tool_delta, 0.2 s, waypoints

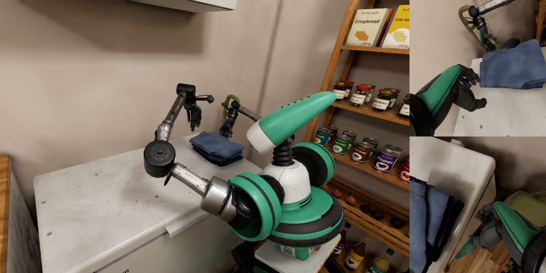R 181 544 1128, 11 53 -84, -60 71 37, 45, tips 15 17 124, 21 77 125, 4 76 125, -12 77 122, -28 79 109. L -17 391 914, 0 100 -2, -28 -2 -96, 45, tips 15 -17 125, 21 -77 126, 4 -77 125, -13 -77 122, -28 -79 109. Base. Camera 1420, 3 44 90, 100 -8 0

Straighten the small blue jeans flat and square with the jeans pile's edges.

R503498497498500499496t500503500i500497500m500497500r500497500l500497500 L500500500500500500499t500500500i500500500m500500500r500500500 B500500500
